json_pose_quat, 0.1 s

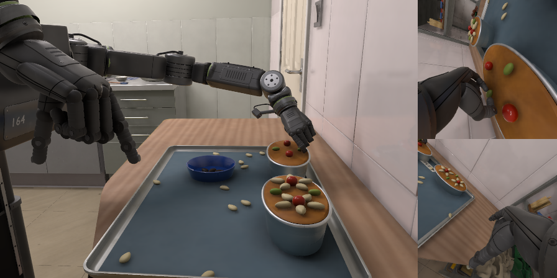R 419 -309 1166, 0 0 -100, 99 13 0, 61, tips 12 -11 103, 13 89 104, 5 36 62, -8 33 55, -18 33 50. L 687 266 991, 46 8 -88, -17 99 0, 8, tips 14 -23 90, 15 -52 91, 5 -36 56, -8 -35 50, -18 -34 46. Base. Camera 607 -600 1273, -19 94 -28, 98 19 -2
{"right": {"position": [0.419, -0.309, 1.166], "rotation": [0.000, 0.661, 0.750, 0.001], "gripper": 0.061, "thumb": [0.012, -0.011, 0.103], "index": [0.013, 0.089, 0.104], "middle": [0.005, 0.036, 0.062], "ring": [-0.008, 0.033, 0.055], "little": [-0.018, 0.033, 0.050]}, "left": {"position": [0.687, 0.266, 0.991], "rotation": [0.239, -0.081, 0.967, 0.021], "gripper": 0.008, "thumb": [0.014, -0.023, 0.090], "index": [0.015, -0.052, 0.091], "middle": [0.005, -0.036, 0.056], "ring": [-0.008, -0.035, 0.050], "little": [-0.018, -0.034, 0.046]}, "base": [0.000, 0.000, 0.000]}

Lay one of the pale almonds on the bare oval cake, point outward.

{"right": {"thumb": [0.012, -0.010, 0.104], "little": [-0.018, 0.033, 0.049]}, "left": {"position": [0.680, 0.256, 1.009], "rotation": [0.232, -0.076, 0.970, 0.018], "gripper": 0.011, "index": [0.014, -0.055, 0.092], "middle": [0.005, -0.036, 0.058], "ring": [-0.008, -0.035, 0.051], "little": [-0.018, -0.034, 0.045]}}
